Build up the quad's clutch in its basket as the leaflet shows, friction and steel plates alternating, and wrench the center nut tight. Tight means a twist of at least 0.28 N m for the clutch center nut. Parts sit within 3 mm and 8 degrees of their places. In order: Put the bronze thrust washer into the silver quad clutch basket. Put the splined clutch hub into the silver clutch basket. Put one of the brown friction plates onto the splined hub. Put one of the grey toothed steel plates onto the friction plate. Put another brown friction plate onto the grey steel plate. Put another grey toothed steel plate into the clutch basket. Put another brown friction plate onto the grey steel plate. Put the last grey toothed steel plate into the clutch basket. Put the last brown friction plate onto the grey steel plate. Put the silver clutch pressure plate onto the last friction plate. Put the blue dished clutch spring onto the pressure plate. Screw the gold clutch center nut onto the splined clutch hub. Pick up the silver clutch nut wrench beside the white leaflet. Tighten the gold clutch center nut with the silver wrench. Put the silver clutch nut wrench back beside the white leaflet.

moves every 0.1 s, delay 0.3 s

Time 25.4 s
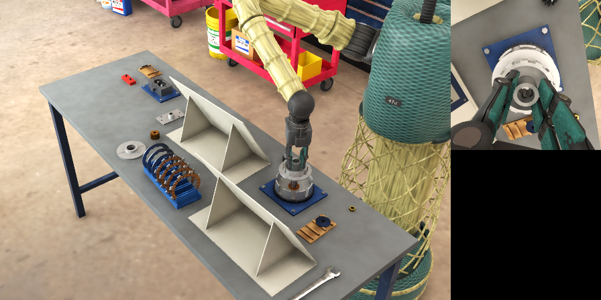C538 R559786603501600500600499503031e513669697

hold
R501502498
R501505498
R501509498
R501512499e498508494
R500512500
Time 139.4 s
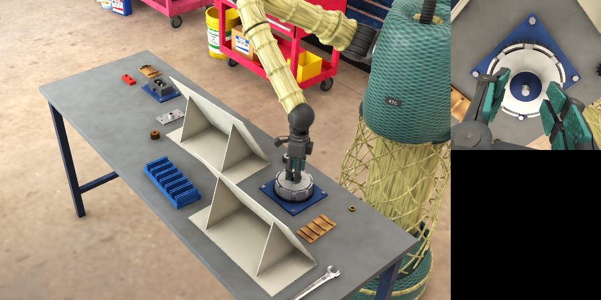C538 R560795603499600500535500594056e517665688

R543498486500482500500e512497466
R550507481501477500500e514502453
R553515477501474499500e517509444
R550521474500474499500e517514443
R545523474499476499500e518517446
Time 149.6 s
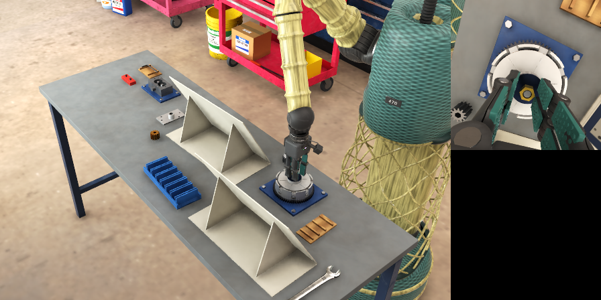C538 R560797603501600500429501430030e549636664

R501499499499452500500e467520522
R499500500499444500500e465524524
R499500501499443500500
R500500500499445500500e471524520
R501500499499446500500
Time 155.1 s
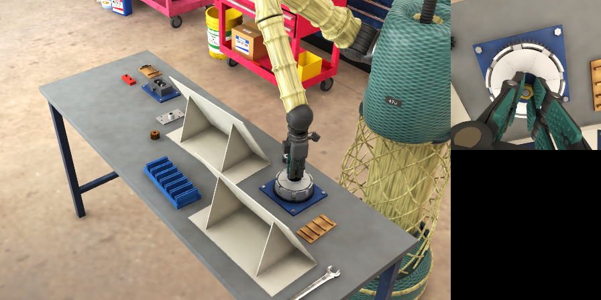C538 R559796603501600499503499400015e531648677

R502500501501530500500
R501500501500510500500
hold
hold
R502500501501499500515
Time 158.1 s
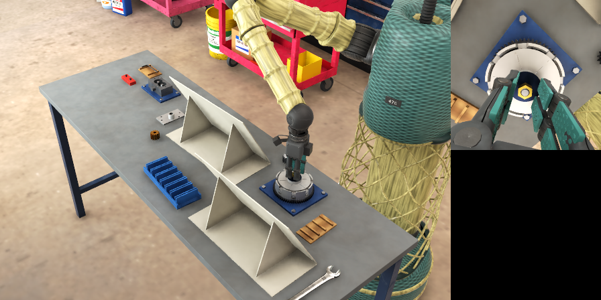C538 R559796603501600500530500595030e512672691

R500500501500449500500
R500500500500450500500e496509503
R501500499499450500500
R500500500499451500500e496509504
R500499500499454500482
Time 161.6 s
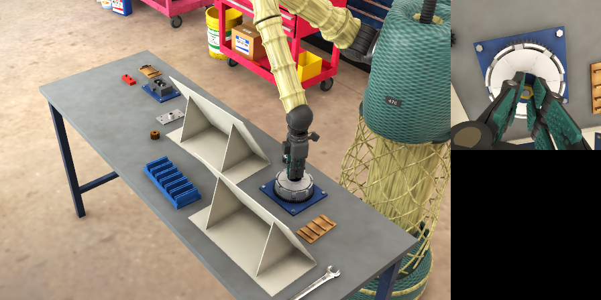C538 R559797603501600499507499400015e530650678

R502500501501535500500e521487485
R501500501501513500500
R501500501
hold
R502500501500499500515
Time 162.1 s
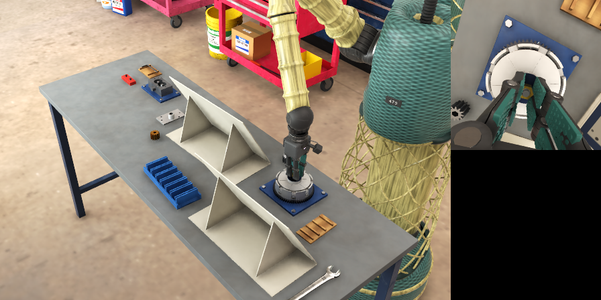C538 R559797602501600500429500429015e544639668

hold
R501500500
hold
R500500499500497500500
R501500500500478500500
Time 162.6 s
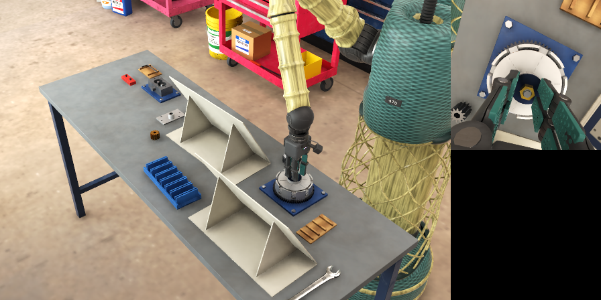C538 R559797603501600500429500429030e544639668

R501499500500456500500e472519519
R499500501500445500500
R498501500499443500500e469525522
R501500499499444500500
R502499500499446500500e476523517
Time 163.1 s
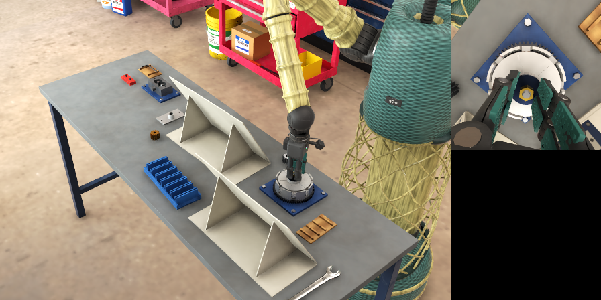C538 R559797603501600500478501403030e535645674

R501499500500447500500
R499500500500448500500e482520513
R500501500499448500500
R501500500499448500500e486518511
R501499500500448500500
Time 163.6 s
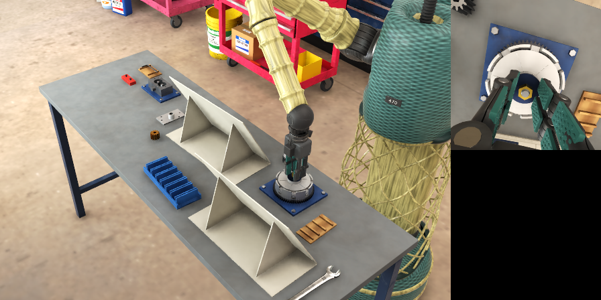C538 R559796603501600500565500424030e525655682

R500500500500449500500e489516508
R500500499499449500500
R500501500499448500500e490515508
R500500500499448500500
R501500500499448500500e492513506
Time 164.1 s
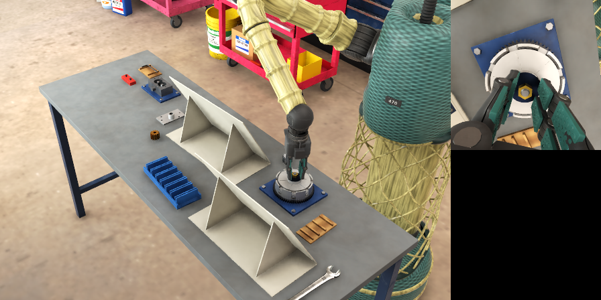C538 R559797603501600500599499513030e517665687

R501500500499448500500e492513506
R500500500499449500500e493512506
R500500500500449501500e494511504
R501499500500449501500
R501500499499449500500e495509504
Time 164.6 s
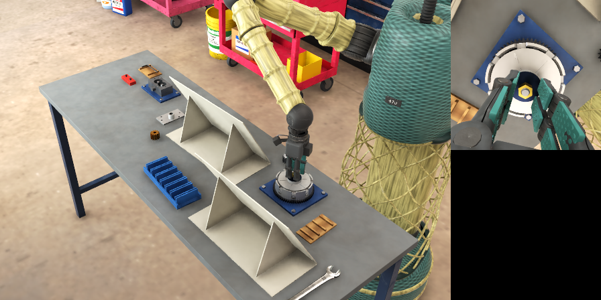C538 R559797603502600500543500590030e513672691

R500500500499450500500
R500500500499451500500e495510504
R501500500500451500500
R500500500500450500500e496509503
R500499499499451500482
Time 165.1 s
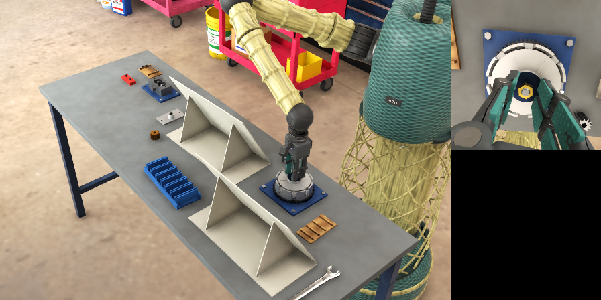C538 R559797603501600500450501587030e510677693

R500500500499466500500e497507504
R501500500500486500500
R501500500
R501500500500501500500
R501500500500516500500
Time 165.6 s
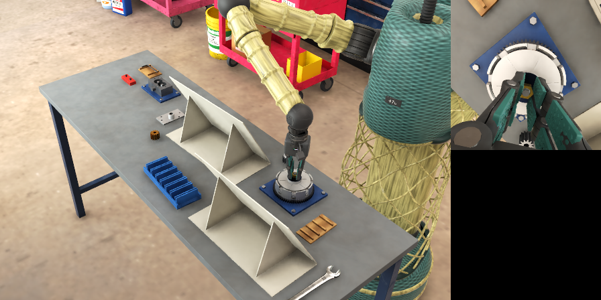C538 R559797603501600500403501526015e508681695

R501500500501536500500e502495498
R501500500501547500500
R501500500501549500500e503493497
R501500500501549500500
R501500500501549500500e504492496
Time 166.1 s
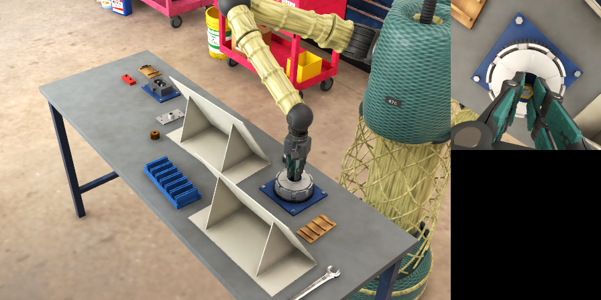C538 R559797603501600500424501565015e509679694

R501500500501550500500
R501500500501551500500e505490495
R501500500501551500500
R501500500501551500500e505491496
R501500500501552500500
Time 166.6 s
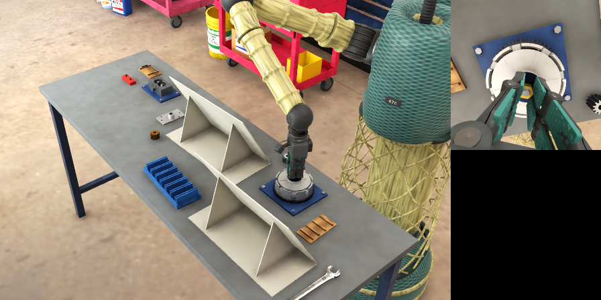C538 R559797603501600500510500600015e511674692

R501500500501552500500e506490494
R501500500501552500500
R501500500501552500500e507488494
R501500500501551500500
R501500500501551499500e509487493
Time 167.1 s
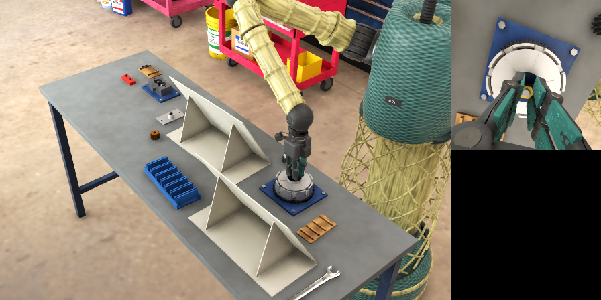C538 R559797603501600500583499555015e514670690

R501500500501552500500e509487493
R501500500501552500500
R501500500501551500500e513484490
R501500500501551500500
R501501500501553500500e515482488
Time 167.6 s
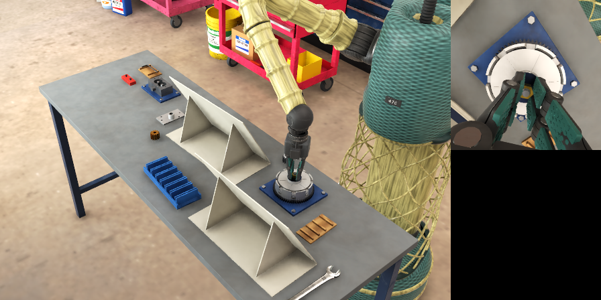C538 R559797603501600500592499460015e519662686

R501501501501554500500
R501501501501554500500e520480485
R502501500501554500500
R502501500501554500500e526479480
R502501501502556500500
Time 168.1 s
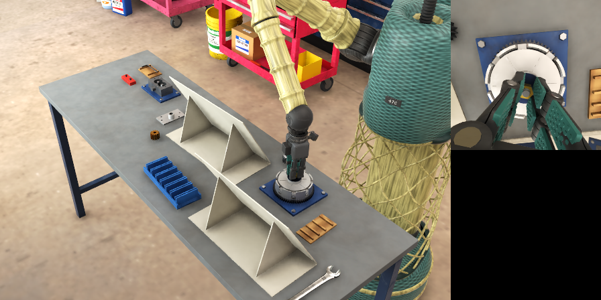C538 R559797603501600499505499400015e529650678

R501501501501546500500e525482482
R501500501501523500500
hold
hold
R502500501500500500515
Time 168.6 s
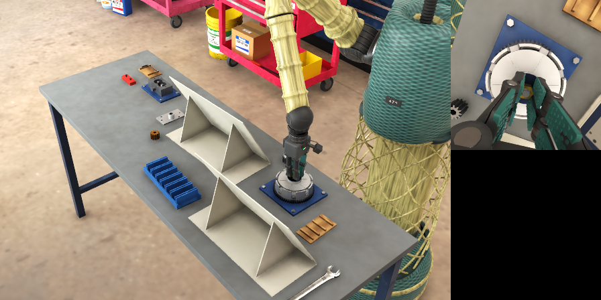C538 R559797602501600500429500429015e541641670

hold
hold
hold
hold
R501500500
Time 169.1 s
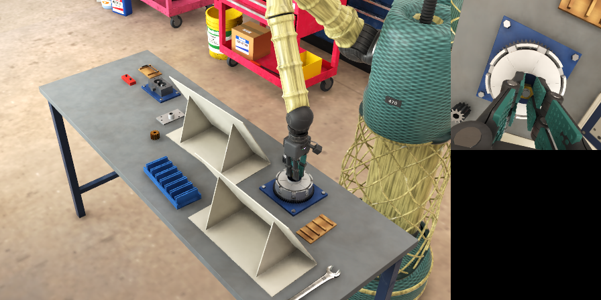C538 R559797602501600499428500430015e542640669

R500500499501497500500
R500500499500478500500
R500500500499457500500e475518517
R500500501499447500500e469524522
R499500500499445500500e472524520
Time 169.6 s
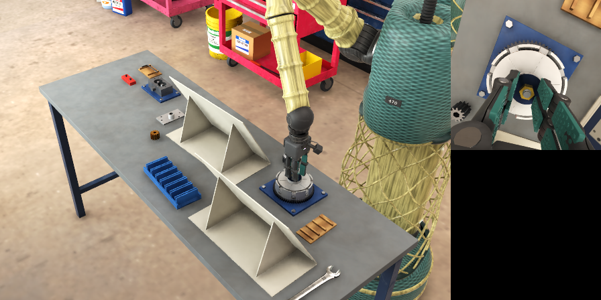C538 R560797602501600500439501421030e540642670

R500500500500446500500e475523517
R501499499500446500500
R501500500499446500500e482520513
R500500500499447500500e483520513
R500500500499448500500e485519511
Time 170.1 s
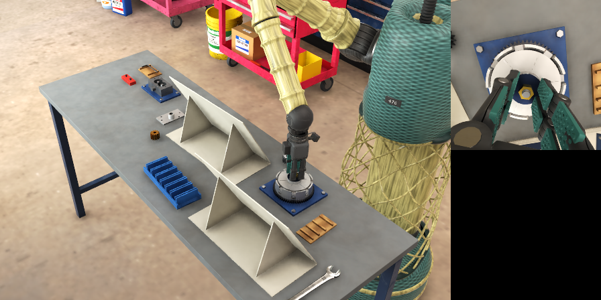C538 R559797603501600500527500404030e528652679

R500500499499448500500e487517510
R501500500500448500500e488516508
R500500500500448501500e489515508
R500500500499449500500
R501500500499448500500e491513507
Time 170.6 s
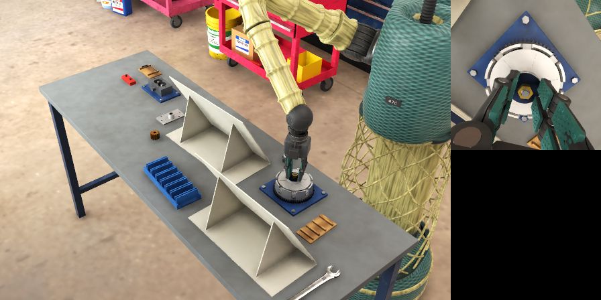C538 R559797603501600500598499482030e518664687

R501500500499448500500e489518508
R500500500499450500500e488521510
R499500500499451500500e491517508
R500500500500450500500e494512504
R501500499500450501500
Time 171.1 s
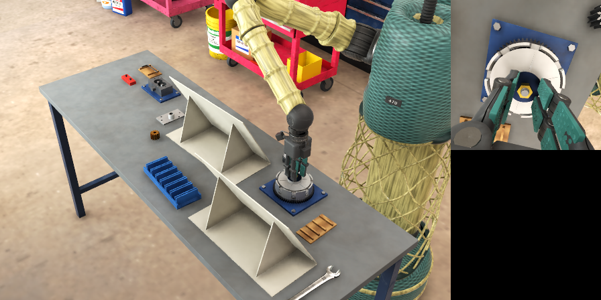C538 R559797603501600500570499571030e512673692

R501500500499451500500e495509505
R501499500499453500482
R500500500499469500500e497506502
R501500500500489500500
R501500500
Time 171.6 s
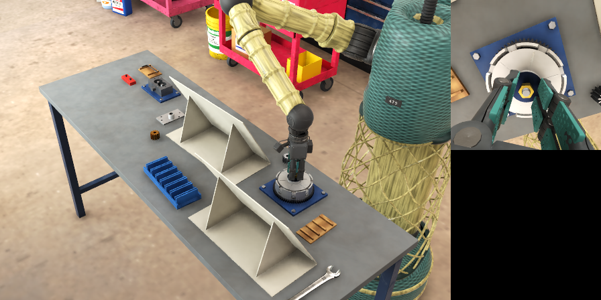C538 R559797603501600500484500599030e509678694

R501500500500502500500
R501500500500519500500
R501500500501540500500e503494498
R501500500501549500500
R501500500501551500500e504492496
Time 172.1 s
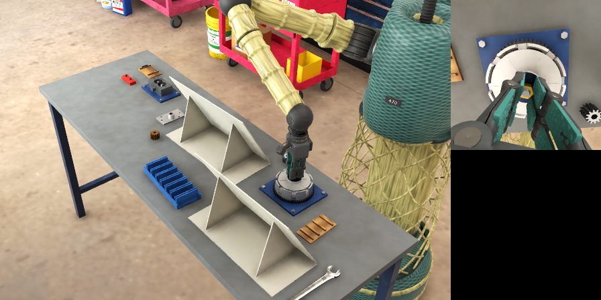C538 R559797603501600500479501598015e509679694

R501500500501551500500
R501500500501550500500e504491496
R501500500501550500500
R501500500500551499500e506490496
R501500500501551499500e506490496
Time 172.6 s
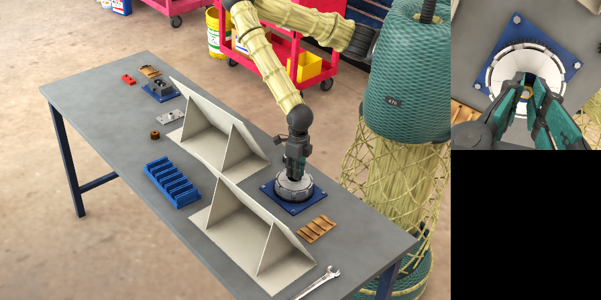C538 R559797603501600500573499569015e512673691

R501500500501550500500e507490494
R501500500501550500500
R501500500501551500500e508487493
R501500500501551500500
R501500500501551500500e510486492
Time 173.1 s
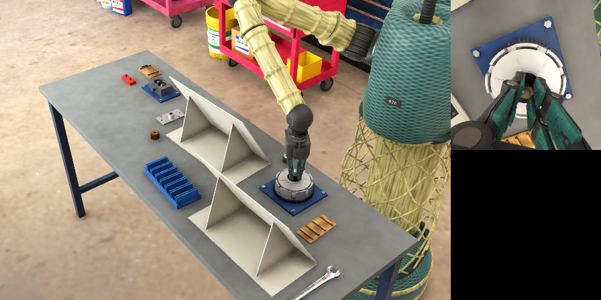C538 R559797603501600500598499479015e516667688

R501500500501552500500
R501500500501553500500e512484491
R501500500501553500500
R501500500501541500500e511487491
R501500500500519500500
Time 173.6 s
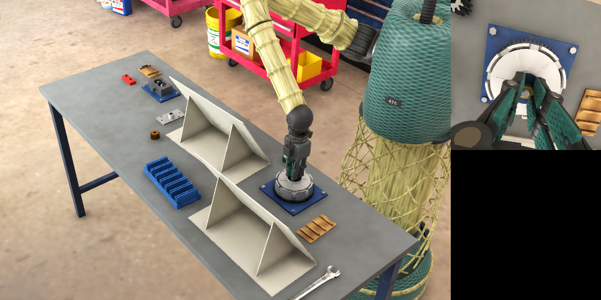C538 R559797603501600500546499411015e520661685

R501500501500504500519
hold
hold
R501500499500500500500
hold
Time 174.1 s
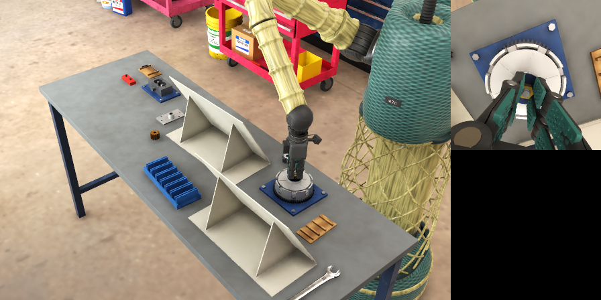C538 R559797603501600500499500400020e525655682

R500500500
hold
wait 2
R500495500
R501490499
R502485497
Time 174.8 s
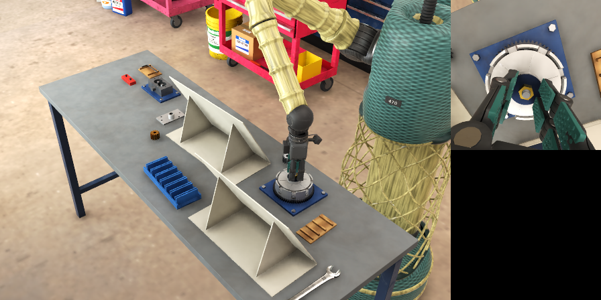C538 R559797603501600500500500400034e525655682

R502482492
R505482481e504496495
R508485470e505500482
R511489458e509502470
R514490449500500500508e513504461
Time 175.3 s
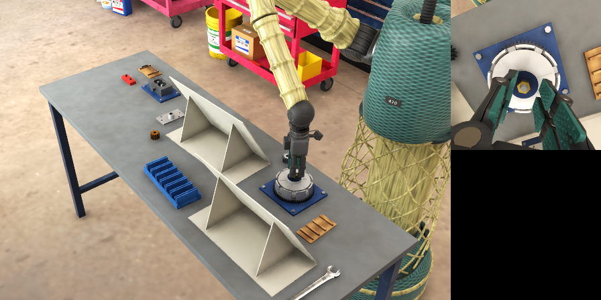C538 R560790600501600500500500400034e526652682

R516492444500497500500e514507456
R517494441500494500500e514511454
R517497439499489500500e513517454
R517499439499485500500e513521454
R517502439499483500500e513524455
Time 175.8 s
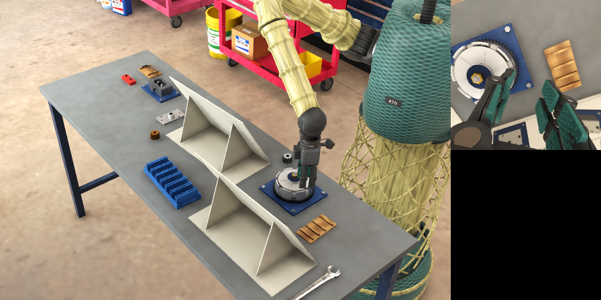C538 R567784574501600501503501400042e533655661

R517504439499482500500e515527455
R515507439499482501500e517529455
R513510439499482501500e518532456
R509515440498482500500e518537457
R505519442498483500500e519539460
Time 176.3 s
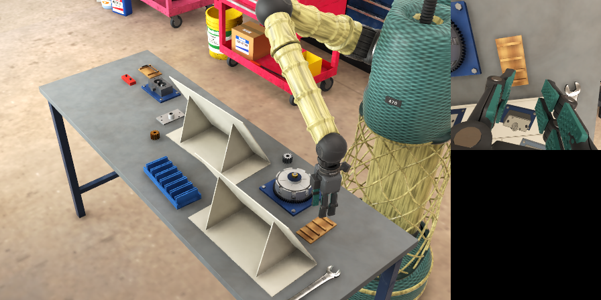C538 R575785544501600501528501404042e539666640

R497523447498488500500e518540464
R490525455499493501500e516539470
R483525466499497501500
R480523475
R480520484
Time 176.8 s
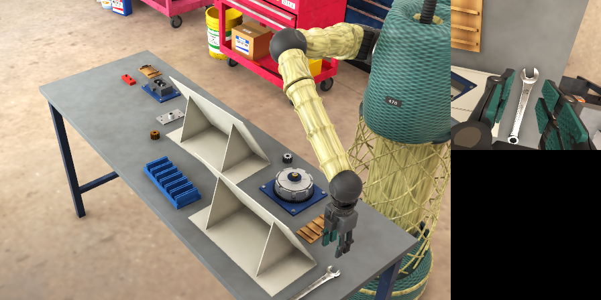C538 R578793511501600501556500417042e549687617

R483517491
R488512495
R494507498
R498503499
hold
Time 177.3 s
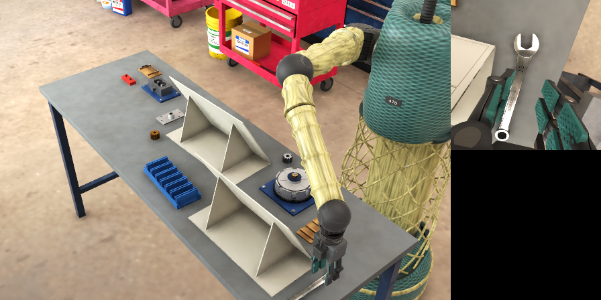C538 R568806498501600501558500419042e553703608

hold
hold
R499502501
R498506502e497505501
R497512503499499500500e495508501
R497516504e494509502
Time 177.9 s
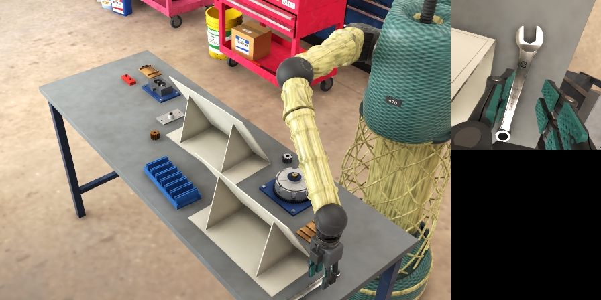C538 R567807498500600500558500419042e553703608

R497517504
R498516503
R499511501
R500506501
R500503501
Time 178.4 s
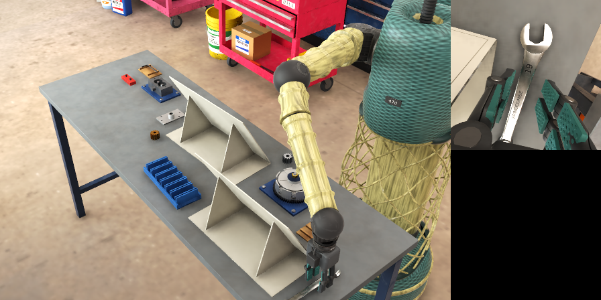C538 R566815500500600499559499419042e551708609

hold
hold
R500500500500500500460
R500500500500500500460
R500500500500500500460
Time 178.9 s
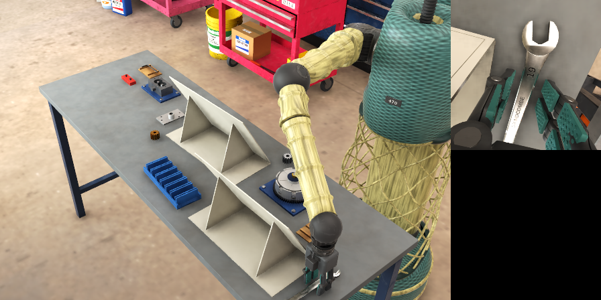C538 R565817500500600499559499419042e551709609

hold
hold
hold
hold
hold
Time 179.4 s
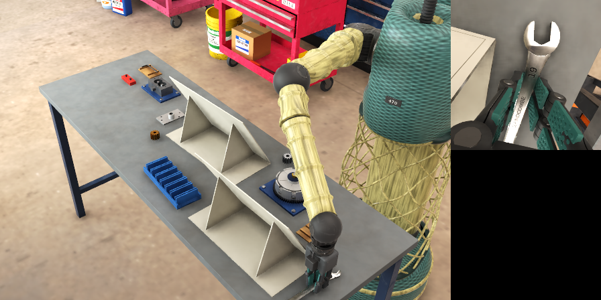C538 R565817500500600499559499419021e551709609

R501497499
R502492498
R503484497
R504478497500499501500
R503475503500497501500e497486505
R503476512500494500500
R503476521500488499500
R505474527500482499500
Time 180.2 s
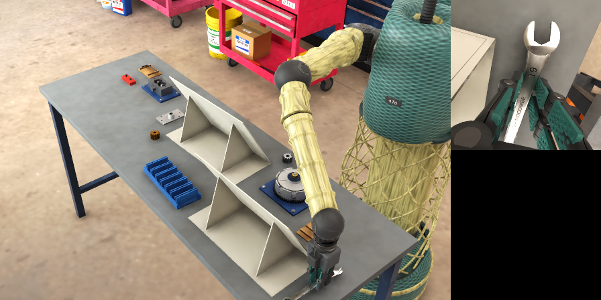C538 R566811499500600499559500420021e552705608

R507476530500476499500
R508478531500472499500e478484525
R508480533501470498500e477489526
R507482534501469497500e477490528
R508483535501469497500e478492527
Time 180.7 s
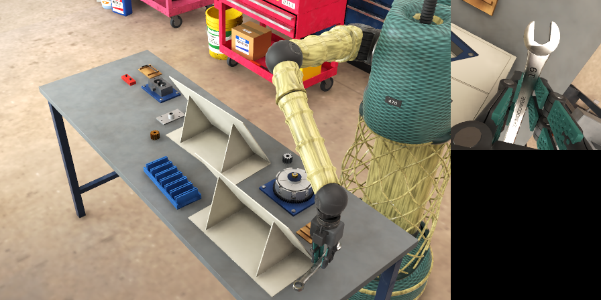C538 R570797512501600499582499443021e542691622

R508484537501469497500e479494527
R507486538501469497500e480495527
R506488538502469497500e481498526
R505489538502469498500e482499525
R505492539502468498500e483500524
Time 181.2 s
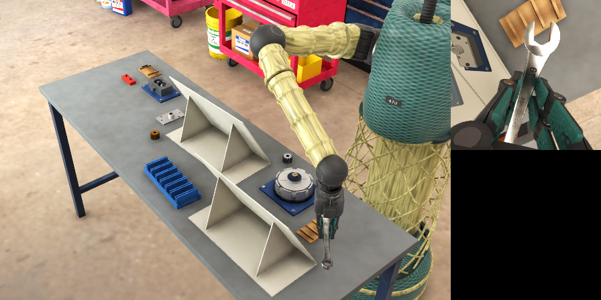C538 R574789529505600500600495493021e532687634

R505493540502468498500e484500524
R504494541503469498500e486500523
R503496540503469498500e487501522
R503497540503469499500e488502521
R502498540504469499500e489501520
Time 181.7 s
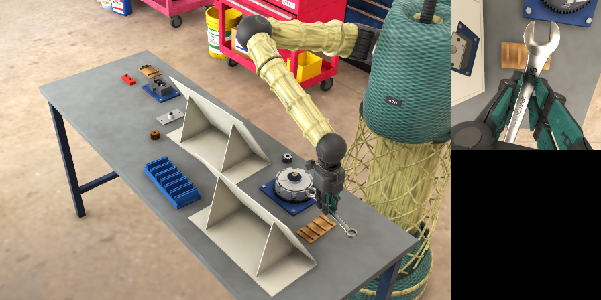C538 R577784551507600506586491550021e523686648

R502499541504469499500e490501519
R502500541503469500500e490501520
R501502540503469500500e491501519
R500503539504470501500e492502517
R500504538503471501500
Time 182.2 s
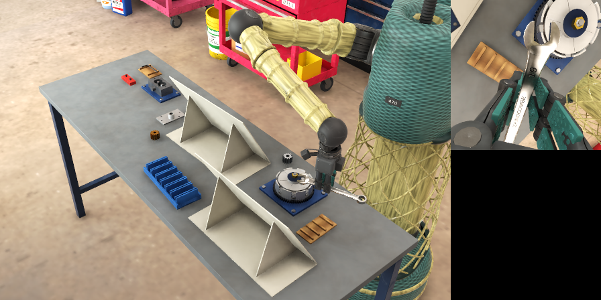C538 R579782573503599515544486589021e516686660

R499505538503473501500
R499506538503477501500
R500508534502484501500e492505518
R500509529501490500500
R499512520
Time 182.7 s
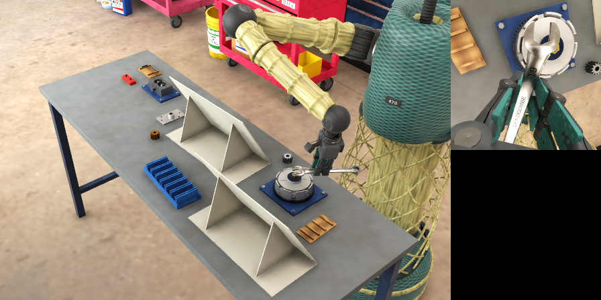C538 R579785597491598518486481597021e511686673

R499513510501499500500
R501512504
R501508500
hold
R500500500
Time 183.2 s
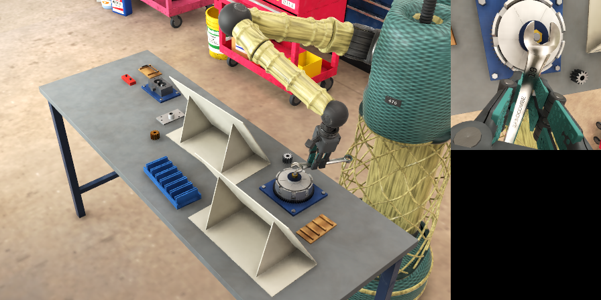C538 R578791608488598518474479594021e509690678

hold
hold
R502502500500499500500
R503505501500499499500
R502506500
